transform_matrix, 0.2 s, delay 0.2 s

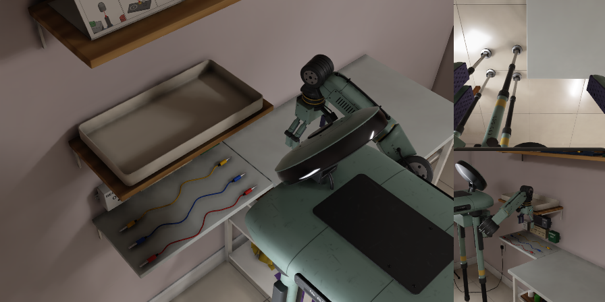R 414 -263 295, 0 0 -100, 0 -100 0, 120. Base. Camera -304 664 1412, 53 -45 -71, -65 -76 0
matrix: 1.000 -0.001 0.002 0.414 -0.001 -1.000 0.000 -0.263 0.002 0.000 -1.000 0.295; gripper: 0.120
base: 0.000 0.000 0.000

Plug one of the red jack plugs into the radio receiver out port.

matrix: 1.000 -0.001 0.000 0.415 -0.001 -1.000 0.000 -0.263 0.000 0.000 -1.000 0.295
base: -0.013 0.000 0.001
